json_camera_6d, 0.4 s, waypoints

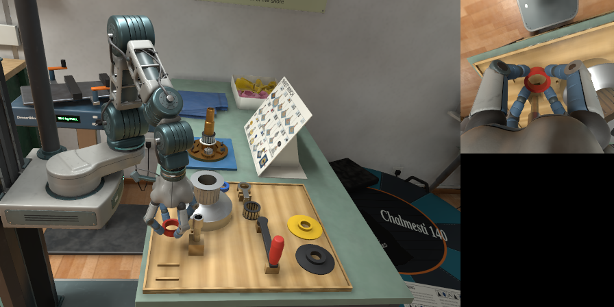R -154 188 910, -10 86 50, 82 -22 54, 46, tips 0 -32 157, 32 0 157, 0 33 157, -32 0 157. Base. Camera 1550, 10 -86 -50
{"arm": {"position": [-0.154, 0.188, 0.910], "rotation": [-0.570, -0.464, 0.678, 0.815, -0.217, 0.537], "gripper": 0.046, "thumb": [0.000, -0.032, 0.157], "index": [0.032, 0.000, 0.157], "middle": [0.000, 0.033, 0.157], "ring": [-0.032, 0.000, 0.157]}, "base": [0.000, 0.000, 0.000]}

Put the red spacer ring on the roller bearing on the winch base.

{"arm": {"position": [-0.148, 0.031, 0.964], "rotation": [-0.569, -0.467, 0.676, 0.815, -0.217, 0.537], "gripper": 0.031, "thumb": [0.000, -0.021, 0.153], "index": [0.013, 0.000, 0.150], "middle": [0.000, 0.016, 0.150], "ring": [-0.013, 0.000, 0.150]}, "base": [0.000, 0.000, 0.000]}
